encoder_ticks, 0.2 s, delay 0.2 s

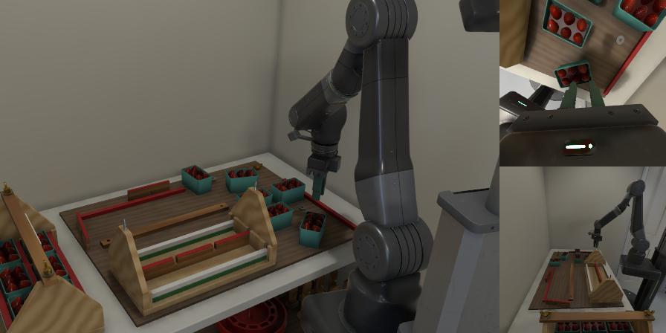R joints -6 27 106 0 48 -42, 445 -22 138, -1 0 -100, 74 -67 -1, 24. Torso joints 455. Base. Camera -676 552 834, 85 -29 -45, -29 -95 5
1976,2352,3251,2051,2593,1576,24,455,0,0,2048

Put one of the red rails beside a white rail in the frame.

2077,2443,3194,2050,2556,1667,24,455,0,0,2048
